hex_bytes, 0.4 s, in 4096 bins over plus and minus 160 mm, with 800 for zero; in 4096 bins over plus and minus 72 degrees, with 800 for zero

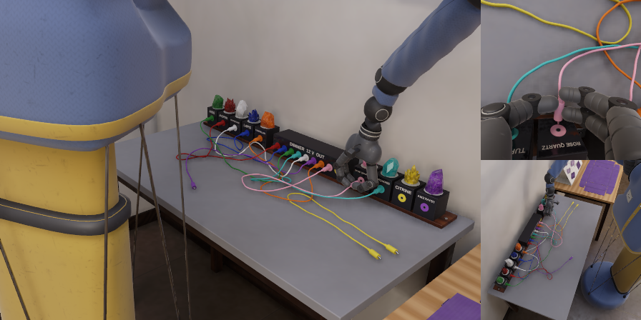R 354 680 1351, -14 98 14, -66 -20 72, 1, tips 0 -15 159, 15 6 161, -15 12 160. Base. Camera 723, 1 41 91, 100 -2 0

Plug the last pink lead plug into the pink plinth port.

AAB91C8708877F0804FFF800800800800800800800800800801800801
